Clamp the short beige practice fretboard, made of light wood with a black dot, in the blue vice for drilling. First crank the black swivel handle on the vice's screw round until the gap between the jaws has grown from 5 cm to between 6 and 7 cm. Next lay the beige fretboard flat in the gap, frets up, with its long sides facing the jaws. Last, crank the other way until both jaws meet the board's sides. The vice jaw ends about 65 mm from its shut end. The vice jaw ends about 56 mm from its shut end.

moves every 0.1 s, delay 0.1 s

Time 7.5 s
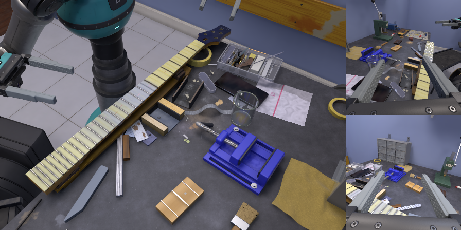C551 R442614367598510480480498402080e381648434 L530623449468518407406482529080e498644536

hold
R504502498500500501500
R510504495501499503494
R519508490501499506500
R527512486502499509495
R534514482502498512500
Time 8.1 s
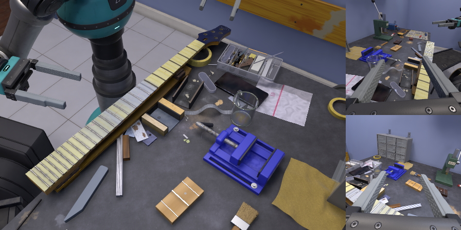C551 R448617364597517482482498402070e380648430 L530623449468518407406482529080e498644536

R539517479502497513495
R542518478503498514500
R543518479503498515495
R542518483504499515500
R541518490504501515497
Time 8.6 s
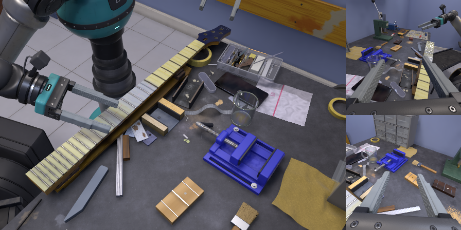C551 R473627352589544489487500401059e376639394 L530623449468518407406482528080e498644536

R540517499505503515500
R539516507506505515496
R532513510505505513500
R522508510503504509500e516467464
R516506510503504507500e513465470
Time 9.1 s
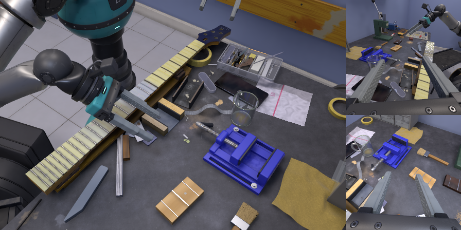C551 R491635355575565488480504402052e384621367 L530623449468518407406482528080e498644536

R515506510503504506500
R514506508503503506497e522485481
R516506508503503507500e533507486
R519507510503504508500e546526491
R521507512503504508500e553532496
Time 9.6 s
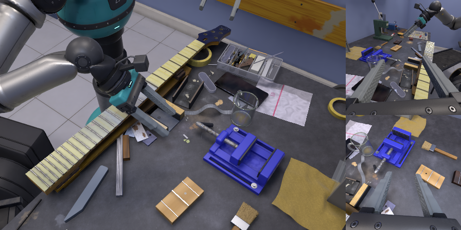C551 R499638359566574486473506404049e394615358 L530623449468518407406482528080e498644536

R522507513503504509496e555525498
R527509515504505511500e564517500
R534511519505507514497e572509502
R536513522506507515500e570495502
R533513521506507516500e559482501
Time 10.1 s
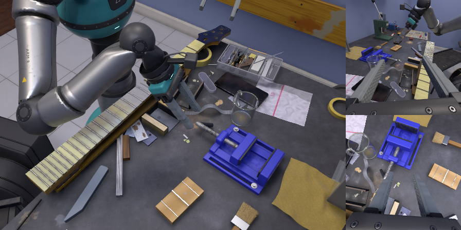C551 R516644369544589488460508409042e435626358 L530623449468518407406482528080e498644536

R526514517506508516500e550478503
R520516515506508515496e540480505
R512519512506507515500e530485506
R506519508506507514500e524488506
R502517506505507513500e518490505
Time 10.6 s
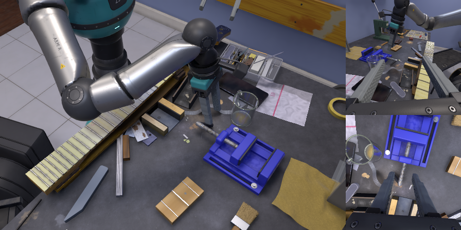C551 R525654376515599495445504416038e456616361 L530623449468518407406482528080e498644536

R500515505505506511500e515491505
R499511503504504508500e510492503
R499508502502503506497e507494502
R500504501501502503497
hold
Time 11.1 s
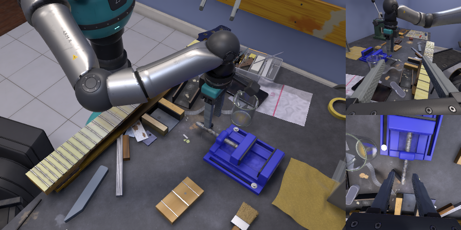C551 R525659378500600500439500421035e461612363 L530623449468518407406482529080e498644536

hold
hold
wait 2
R501506499
R502513499500501500500
R502520499
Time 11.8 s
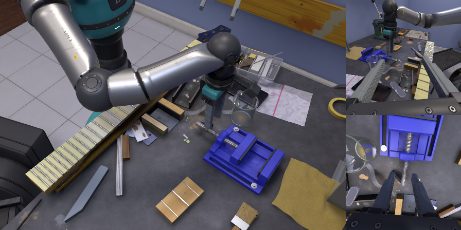C551 R526662378500600500438500421035e461613363 L530623449468518407406482529080e498644536

R502524499500501500500
R500525500500501500500
R498522502
R493515506
R489509510
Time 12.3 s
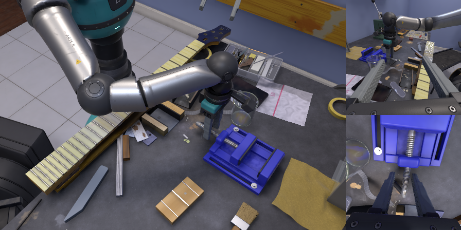C551 R525673379500600500437500422035e460619364 L530623449468518407406482529080e498644536

R485504513
R481502514
R480502514500501501500
R482500515500503500500
R484500515500506500500
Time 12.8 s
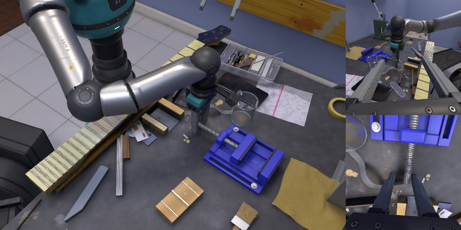C551 R517674385500600500436500423035e455621363 L530623449468518407406482529080e498644536

R486500513501508501500
R490500509501508501500
R493500506500507500500
R496499503500504500500
hold
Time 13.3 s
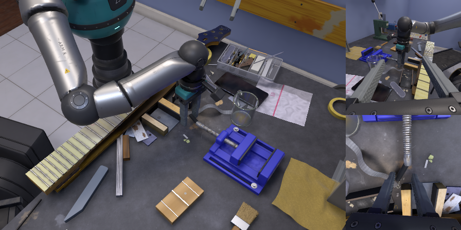C551 R511674391500600500426500432035e451624362 L530623449468518407406482529080e498644536

hold
hold
R502500501500506500493
R503500501500512500487
R503499501500514500500
R502499501500514500493
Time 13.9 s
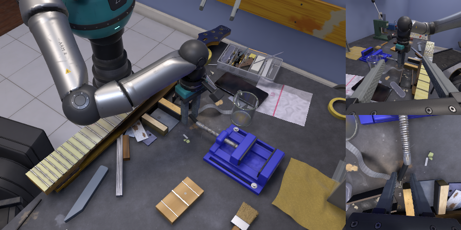C551 R512674391500600500419500441022e452624363 L530623449468518407406482529080e498644536

R503500502500513500500e503499501
R503500501500512500500
R502499500500508500500
hold
hold
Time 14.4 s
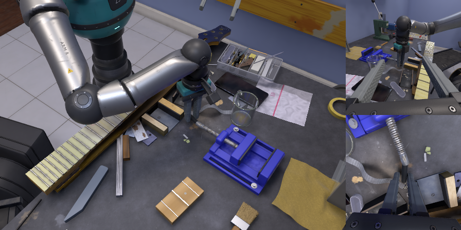C551 R513674392500600500409500459016e453624363 L530623449468518407406482529080e498644536

R500500500500500500494
hold
hold
hold
R499500500500499500500
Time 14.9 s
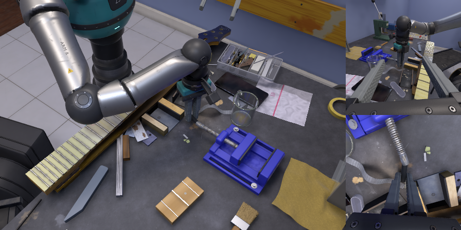C551 R513674392500600500409500459011e453624363 L530623449468518407406482529080e498644536

R498503498500492500500
R496505496500485500500
R496505495500482500500
R496503495500481500500
R495501494500481500500
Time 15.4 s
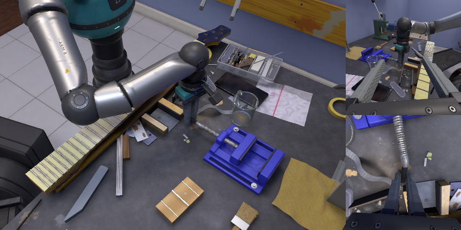C551 R511675390500600500423501437011e451623362 L530623449468518407406482529080e498644536

R495500494499481500505
R495500493499481500500
R495499493500481500500
R495498494500482501500
R495498496499483501500
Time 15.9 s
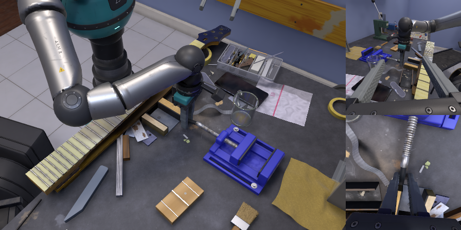C551 R509675387500600501450501413017e448621359 L530623449468518407406482529080e498644536

R498498498499485500500
R501499501500486500500
hold
R500500501500497500500
hold
